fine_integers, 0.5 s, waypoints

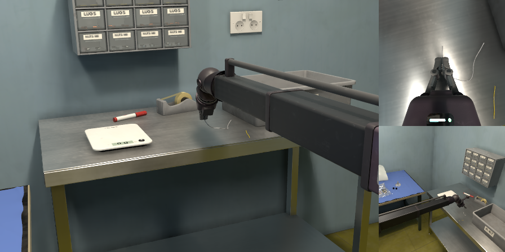R 826 -833 822, 37 -59 -72, -84 -54 0, 0. Camera 300 387 1170, 41 -87 -28, -91 -42 -3
82640,-83305,82188,22930,-12552,9327,0

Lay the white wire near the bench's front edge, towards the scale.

82477,-72066,81052,23590,-12898,8350,0
